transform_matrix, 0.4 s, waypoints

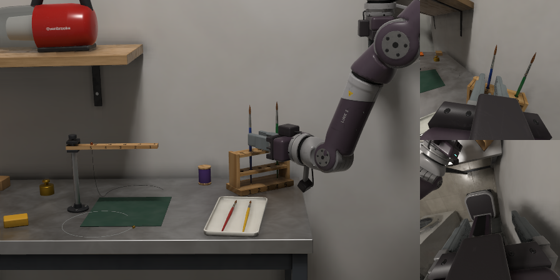R 298 -184 278, 0 0 -100, 0 -100 0, 94. L 573 -152 130, 69 -72 1, -72 -69 -1, 24. Camera 575 1420 510, 7 -97 -24, -100 -6 -3
right matrix: 1.000 0.000 -0.001 0.298 0.000 -1.000 0.001 -0.184 -0.001 -0.001 -1.000 0.278; gripper: 0.094
left matrix: -0.008 -0.720 0.694 0.573 0.000 -0.694 -0.720 -0.152 1.000 -0.006 0.006 0.130; gripper: 0.024

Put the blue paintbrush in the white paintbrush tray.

right matrix: 1.000 0.000 -0.001 0.298 0.000 -1.000 0.000 -0.184 -0.001 0.000 -1.000 0.278
left matrix: -0.006 -0.719 0.695 0.584 -0.003 -0.695 -0.719 -0.165 1.000 -0.006 0.002 0.129
